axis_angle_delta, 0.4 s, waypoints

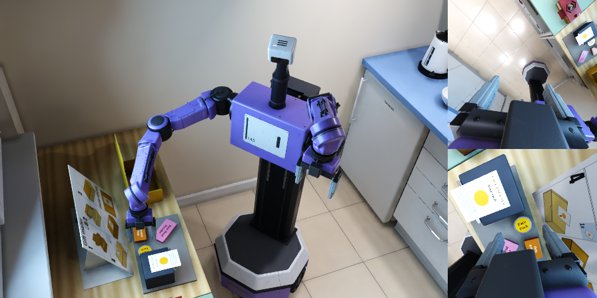R 656 -226 122, 15 13 -98, 65 -76 0, 82. L 478 341 613, 0 0 -100, 0 -100 0, 94. Base. Camera 1417 597 1629, -62 -38 -69, -54 84 3

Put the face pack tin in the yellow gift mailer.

right position: -0.3 0.3 -9.5; rotation: 0.08 -0.52 0.85 0.5
left position: 0.0 0.0 0.0
base: 0.0 0.0 0.0
